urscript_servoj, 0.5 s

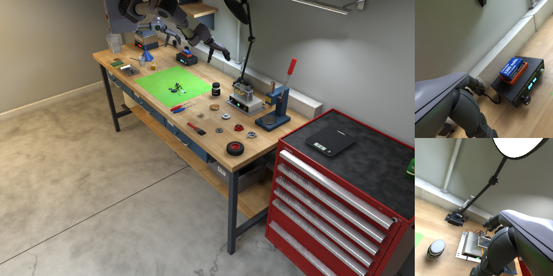R joints -43 117 121 20 -28 99, 487 -386 310, 0 0 -100, 100 0 0, 96, tips 15 -12 123, 26 105 124, 5 106 125, -16 106 122, -40 102 103. L joints -18 36 112 25 -54 16, 406 419 124, 0 0 -100, -100 0 0, 96, tips 15 12 123, 26 -105 124, 5 -106 125, -16 -106 122, -40 -102 103. Torso joints 726. Base. Camera -197 -2119 1152, 26 75 -61, 94 -35 -3
servoj([-0.7455, 2.0400, 2.1111, 0.3493, -0.4833, 1.7346]) # right
rq_move(0) # right
set_thumb([0.015, -0.012, 0.123]) # right
set_index([0.026, 0.105, 0.124]) # right
set_middle([0.005, 0.106, 0.125]) # right
set_ring([-0.016, 0.106, 0.122]) # right
set_little([-0.040, 0.102, 0.103]) # right
servoj([-0.3123, 0.6261, 1.9509, 0.4293, -0.9439, 0.2717]) # left
rq_move(0) # left
set_thumb([0.015, 0.012, 0.123]) # left
set_index([0.026, -0.105, 0.124]) # left
set_middle([0.005, -0.106, 0.125]) # left
set_ring([-0.016, -0.106, 0.122]) # left
set_little([-0.040, -0.102, 0.103]) # left
set_torso([0.726])
set_base([0.000, 0.000, 0.0000])

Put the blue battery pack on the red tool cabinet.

servoj([-0.7447, 2.0397, 2.1112, 0.3513, -0.4835, 1.7323]) # right
servoj([-0.1725, 0.3937, 2.0063, 0.1568, -1.1999, 0.3995]) # left
rq_move(45) # left
set_thumb([0.015, -0.001, 0.124]) # left
set_index([0.025, -0.092, 0.126]) # left
set_middle([0.005, -0.093, 0.125]) # left
set_ring([-0.015, -0.093, 0.122]) # left
set_little([-0.037, -0.092, 0.108]) # left
set_base([0.000, 0.000, -0.0007])
